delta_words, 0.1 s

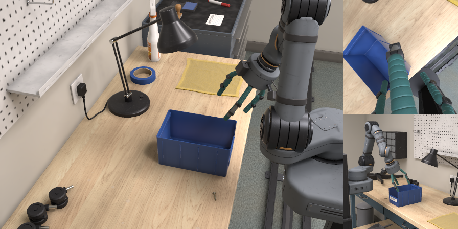R 191 763 1018, -42 90 15, 34 0 94, 105. Camera 935, 0 61 79, 100 0 0

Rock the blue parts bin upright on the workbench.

R right 1 up 32 tipnear 2 tipright 5 open 23
